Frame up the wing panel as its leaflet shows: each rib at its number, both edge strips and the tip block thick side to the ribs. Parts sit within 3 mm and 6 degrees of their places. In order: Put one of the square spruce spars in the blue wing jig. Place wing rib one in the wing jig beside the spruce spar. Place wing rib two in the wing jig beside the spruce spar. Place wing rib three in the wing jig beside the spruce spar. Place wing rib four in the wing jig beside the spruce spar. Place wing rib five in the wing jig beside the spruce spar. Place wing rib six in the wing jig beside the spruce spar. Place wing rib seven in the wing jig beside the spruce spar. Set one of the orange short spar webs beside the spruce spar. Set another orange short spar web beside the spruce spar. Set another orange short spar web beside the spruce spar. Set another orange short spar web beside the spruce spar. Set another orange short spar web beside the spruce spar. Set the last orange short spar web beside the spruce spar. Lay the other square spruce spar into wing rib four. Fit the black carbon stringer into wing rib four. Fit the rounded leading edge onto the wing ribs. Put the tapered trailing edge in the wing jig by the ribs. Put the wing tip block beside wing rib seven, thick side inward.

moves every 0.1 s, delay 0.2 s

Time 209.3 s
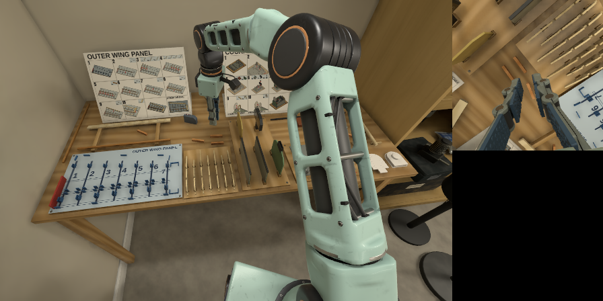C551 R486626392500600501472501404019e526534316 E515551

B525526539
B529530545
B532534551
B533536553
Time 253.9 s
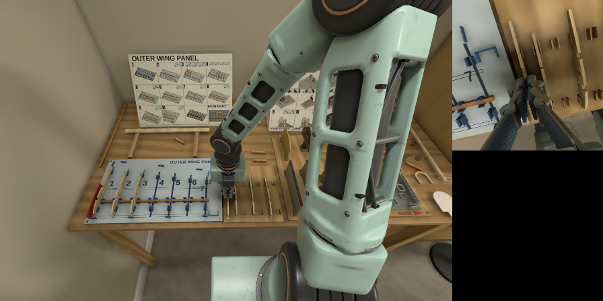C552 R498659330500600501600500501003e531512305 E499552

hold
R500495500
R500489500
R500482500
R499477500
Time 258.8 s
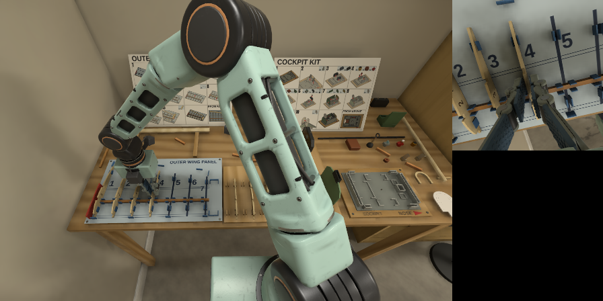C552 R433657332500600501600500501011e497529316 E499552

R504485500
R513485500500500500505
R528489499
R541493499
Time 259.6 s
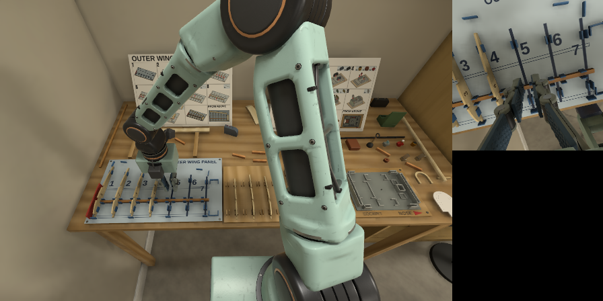C552 R453649332500600501600500501013e509518310 E499552

R556500499
R555500499
R556500499
R555500498
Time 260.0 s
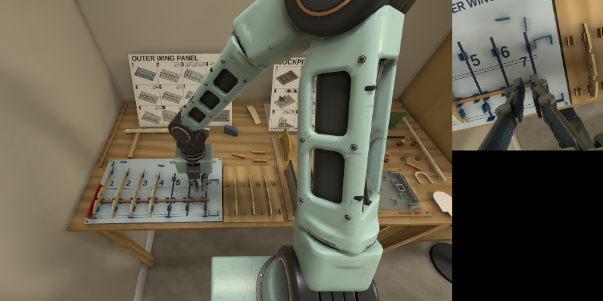C552 R478649331499600501600501501013e524511304 E499552

R555500499
R553500499
R549500499
R540500499e520497489
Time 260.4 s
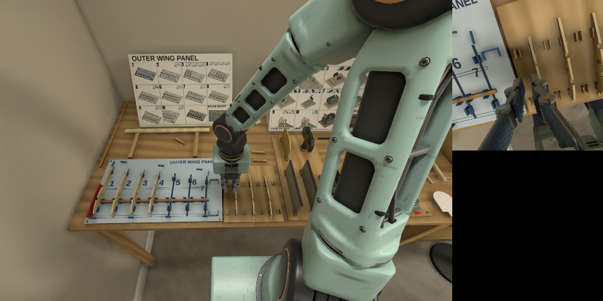C552 R502650330500600501600500501013e535507296 E499552

R527499500e514499493
R516500499
hold
hold
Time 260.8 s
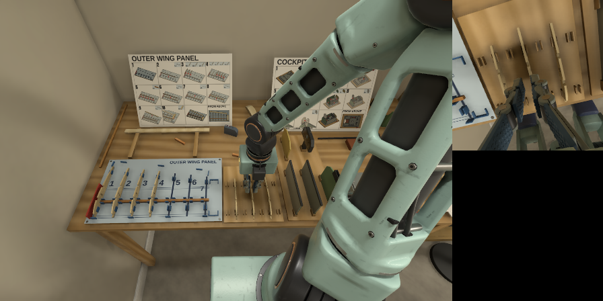C552 R517650330500600501600500501013e544505291 E499552

hold
hold
R500505501
R500512501
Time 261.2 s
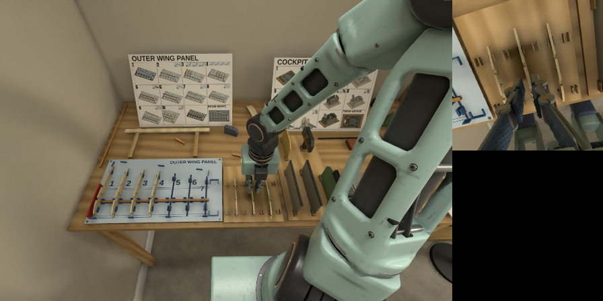C552 R519650330500600501600500501013e544505290 E499552

R500516500
R500517500
R500514500
R500510500500500500500
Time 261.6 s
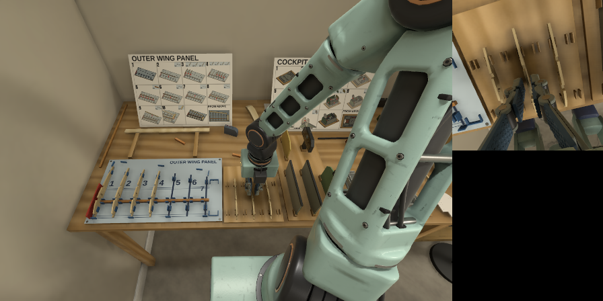C552 R519655330501600501600499501013e544507295 E499552

hold
R500501500
hold
R500500500500500500487
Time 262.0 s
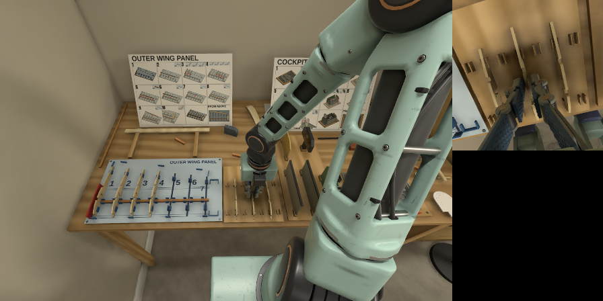C552 R519659330500600501600500501013e543510300 E499552

hold
hold
hold
hold
hold
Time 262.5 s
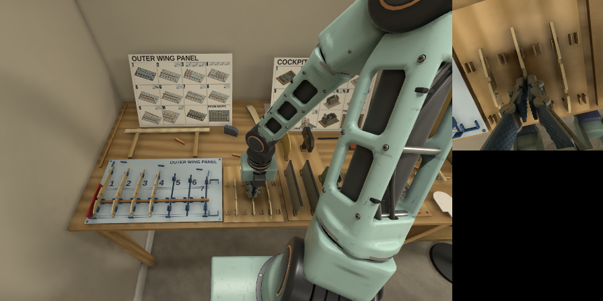C552 R519659330500600501600500501003e543510300 E499552

hold
hold
R500495500
R499488500
R496481500
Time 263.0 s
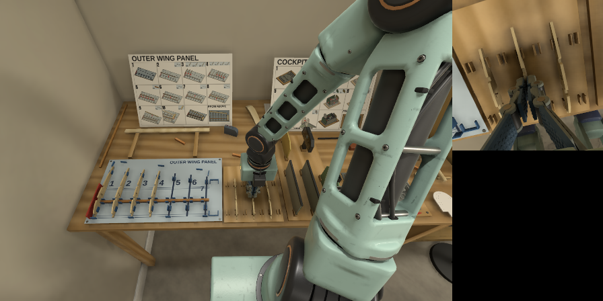C552 R519659330500600501600500501003e543510300 E499552

R490476500
R476476501
R461479501
R451486501
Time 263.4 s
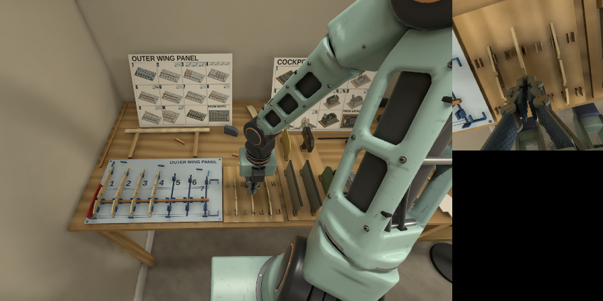C552 R517652330501600501600499501003e543506292 E499552

R447491502e484504513
R447496502
R447499502
R447500502
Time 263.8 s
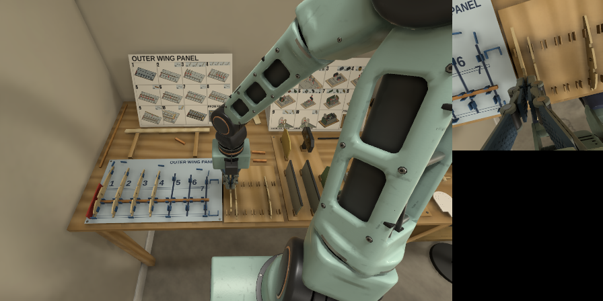C552 R497644331501600501600499501003e535505293 E499552

R447500502
R447501502
R448502502e474515519
R452503501e475516517
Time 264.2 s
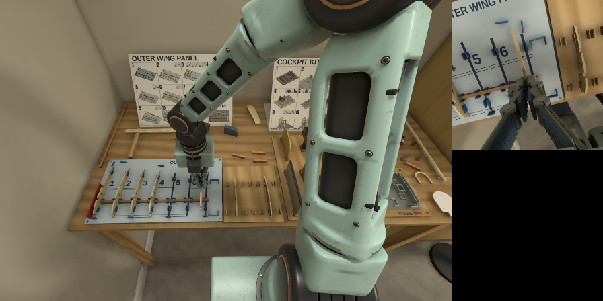C552 R476643331501600500600499501003e525510301 E499552

R459505501e476515514
R472511501e481513511
R485515500e487511509
R495515500
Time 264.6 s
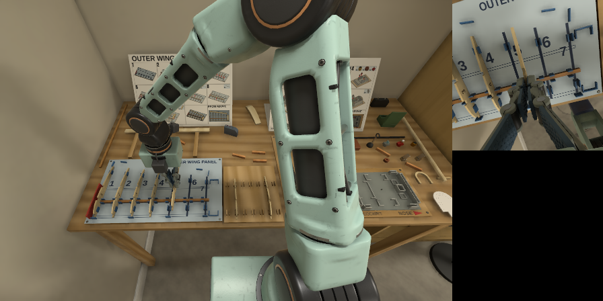C552 R452645332501600500600499501003e513516309 E499552

R500513500
R501508500
hold
hold
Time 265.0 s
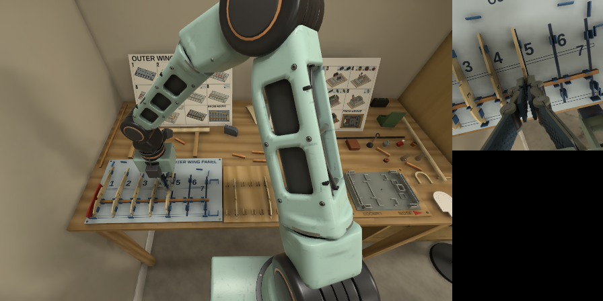C552 R448651333500600500600500501003e509520313 E499552

hold
R500500500
R500502500
R500505500
R499506500
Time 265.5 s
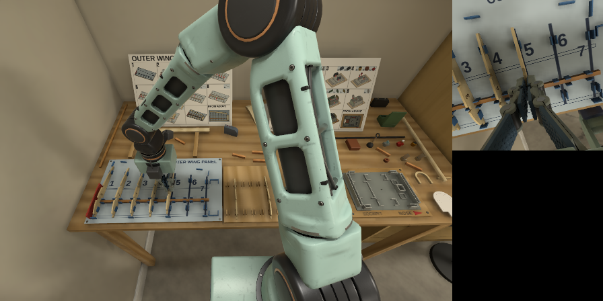C552 R448652333500600501600500501003e509521313 E499552

R499506500
R500505500
R500505500
R500506500
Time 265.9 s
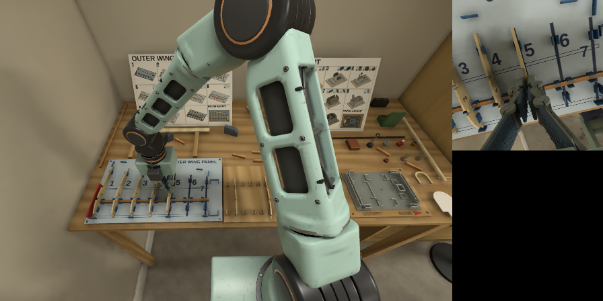C552 R448654333500600501600500501003e507522314 E499552

R500506500
R500505500
R500505500
R500504500
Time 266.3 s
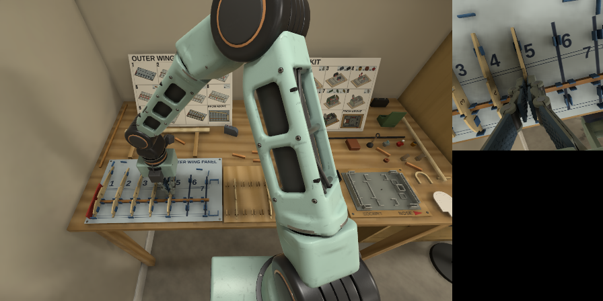C552 R448657333500600501600500501003e506523315 E499552

hold
hold
R500500500
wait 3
R500500500500500500514
R500500500500500500505
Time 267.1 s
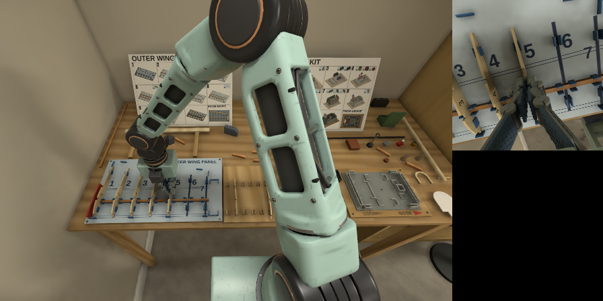C552 R448657333500600501600500501003e506523315 E499552

hold
hold
R500499500
R500494500
R501489500
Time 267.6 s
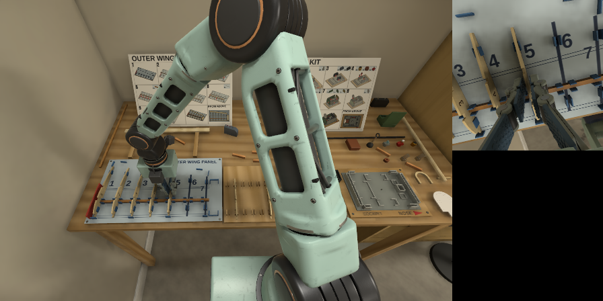C552 R448657332500600501600500501011e506523315 E499552

R504486500500500500505
R513485500
R527488500
R540493499500500500497
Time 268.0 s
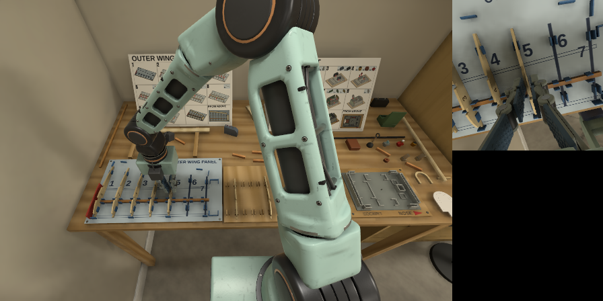C552 R449653332500600501600500501012e508521313 E499552

R550497499
R554498499e532486487
R554499499
R556500499
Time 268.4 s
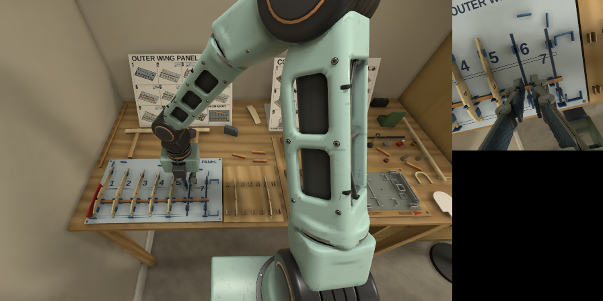C552 R468650332499600501600501501013e518514307 E499552

R554500498
R554500498
R555500499
R554500499e526495484
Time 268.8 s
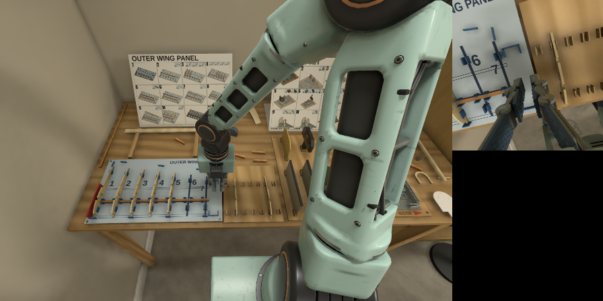C552 R493650331499600501600501501013e531509300 E499552

R555500498e526496484
R553500499
R548499499
R540499499
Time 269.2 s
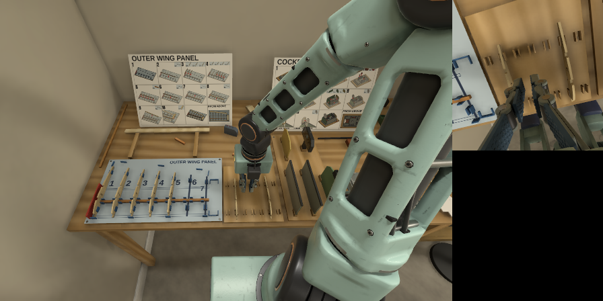C552 R517650330499600501600500501013e543506292 E499552

R527500499
R515500500
R506500500
hold
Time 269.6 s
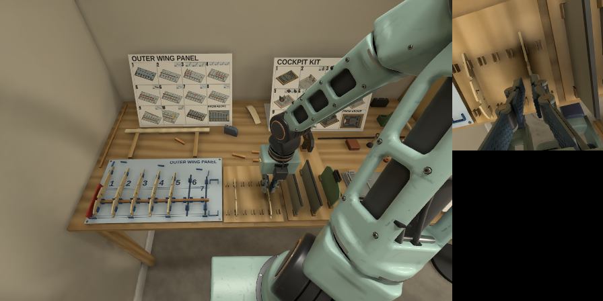C552 R532650330500600501600500501013e550505287 E499552

hold
R500505501
R500512501
R499516501
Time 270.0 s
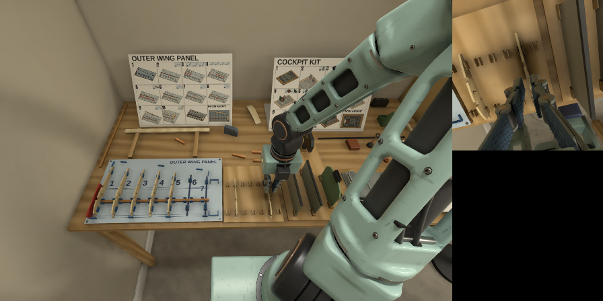C552 R533650330500600501600500501013e550505287 E499552

R499517500
R500514500
R500510499
hold
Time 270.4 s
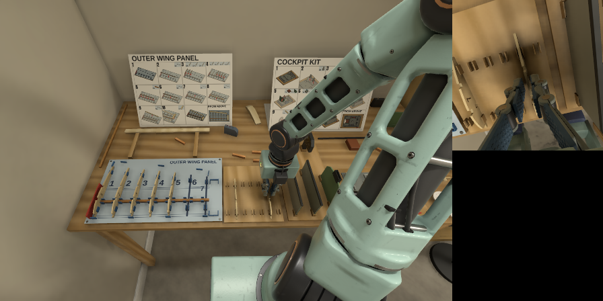C552 R533657330500600500600500501013e551508294 E499552

R500501500
hold
R500500500500500500487
hold
hold
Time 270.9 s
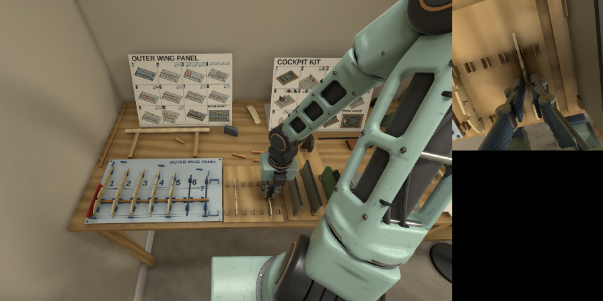C552 R533659330500600501600500501013e550509296 E499552

hold
hold
hold
hold
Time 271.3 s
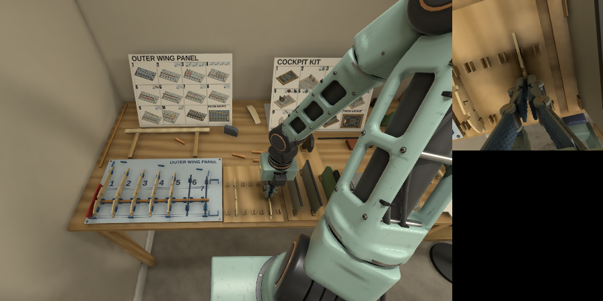C552 R533659330500600501600500501003e550509296 E499552

hold
R500495500
R500489500
R497484500
R492482500
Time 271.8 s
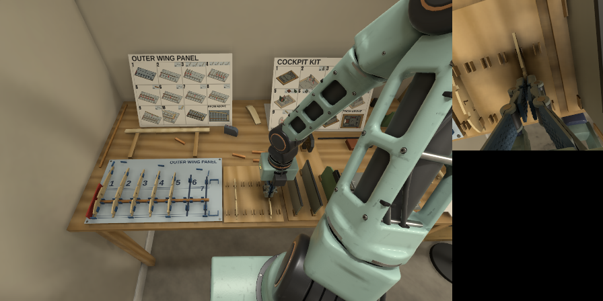C552 R533658330500600501600500501003e550509295 E499552

R479485501e493494491
R465488501e488497499
R454491502e482499505
R450494502e480501510
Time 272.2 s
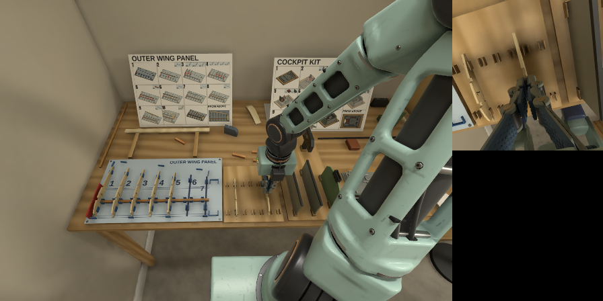C552 R528651330501600501600499501003e548506290 E499552

R447495501e480503513
R446495502e480504514
R447496502e480506515
R447496501e479507516
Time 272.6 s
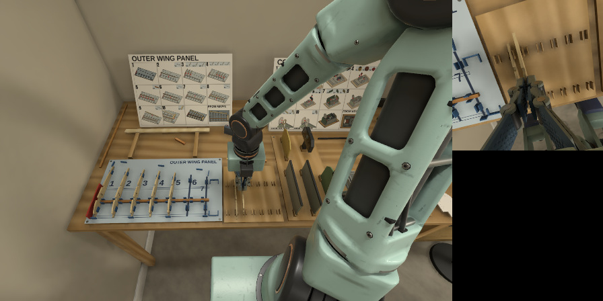C552 R506647331501600501600499501003e539506293 E499552

R447496501e478508515
R448497501e477510516
R452499502e477511516
R458502502e479511515
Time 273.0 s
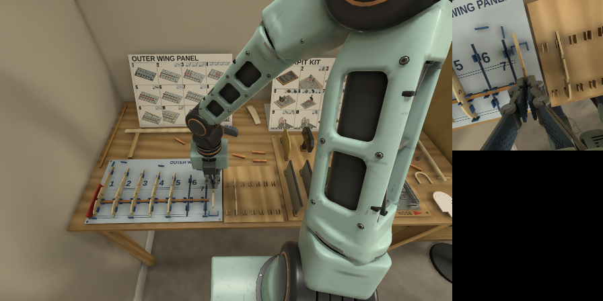C552 R483645332501600501600499501003e529509300 E499552

R471508501
R486513500
R495515500
R499513500
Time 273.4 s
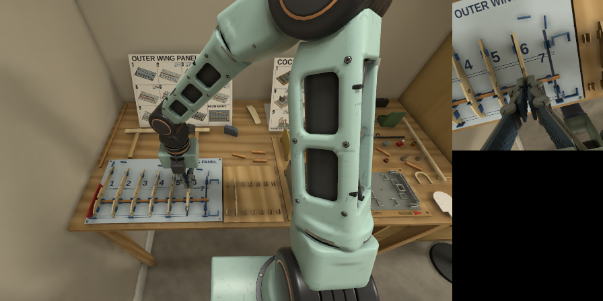C552 R465646333501600500600499501003e520513307 E499552

R500508500
hold
hold
hold
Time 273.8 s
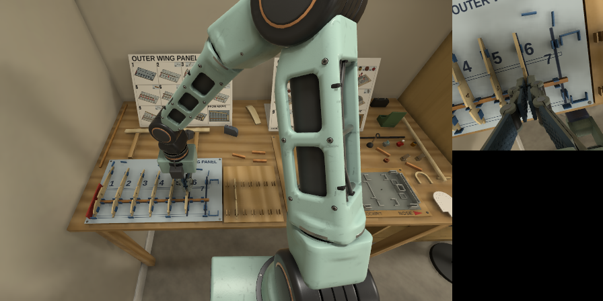C552 R463652332500600500600500500003e517516310 E499552

R500501500
R500503500
R500505500
R500506500
R501506500
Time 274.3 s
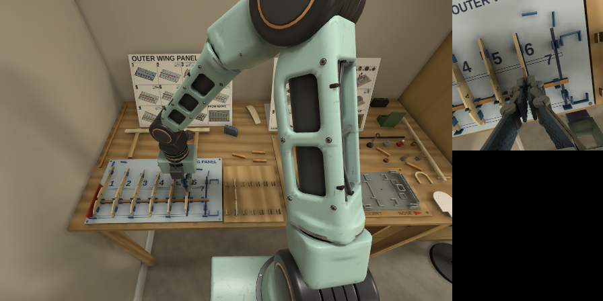C552 R463652333500600501600500501003e517516310 E499552

R501506500
R500506500
R500506500
R500505500
